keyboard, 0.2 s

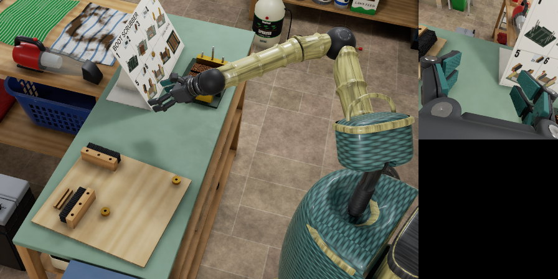R -107 1252 1312, -76 58 28, 34 0 94, 94. Camera 1417, 4 75 66, 100 -5 0

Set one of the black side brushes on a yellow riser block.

> a30 f8 s34
